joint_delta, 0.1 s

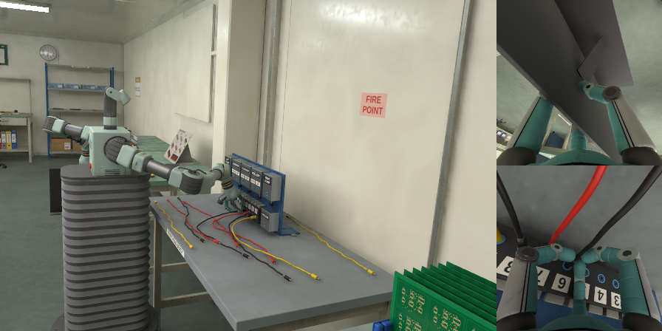R joints 68 43 -73 94 82 -90 -12, 619 -258 41, 43 0 -90, 3 100 1, 9, tips 0 -15 131, 10 6 130, -9 6 130. L joints 78 147 -107 112 -122 68 -136, -64 678 51, -2 25 -97, 3 -97 -25, 0, tips 0 7 146, 5 -6 146, -4 -6 145. Torso joints 374. Base. Camera -181 -2112 650, 40 90 -18, 91 -40 6

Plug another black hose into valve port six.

R499500501498499502497519t500492502i509505503m489505503 L496503505505500502501557t500463468i460527451m538526454
